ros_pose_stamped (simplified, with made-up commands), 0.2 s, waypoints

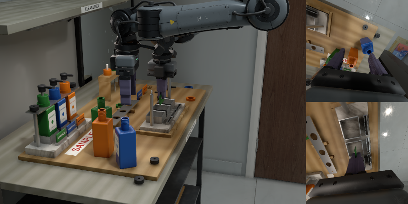R 247 -62 116, 0 0 -100, -100 -1 0, 3. L 260 240 211, 0 0 -100, -18 98 0, 72. Base. Camera -126 1246 580, 28 -90 -34, -96 -30 0
right_pose: {position: {x: 0.2467, y: -0.0617, z: 0.1161}, orientation: {x: 0.711, y: -0.703, z: 0.002, w: 0.000}}
right_gripper: {position: 0.0026}
left_pose: {position: {x: 0.2595, y: 0.2400, z: 0.2113}, orientation: {x: 0.089, y: -0.996, z: 0.001, w: 0.000}}
left_gripper: {position: 0.0725}
base: {forward: 0.0000, left: 0.0000, turn_left: 0.000}

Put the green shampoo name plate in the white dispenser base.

right_pose: {position: {x: 0.2120, y: -0.0171, z: 0.1071}, orientation: {x: 0.711, y: -0.704, z: -0.001, w: -0.001}}
right_gripper: {position: 0.0003}
left_pose: {position: {x: 0.2593, y: 0.2402, z: 0.2113}, orientation: {x: 0.089, y: -0.996, z: 0.001, w: 0.000}}
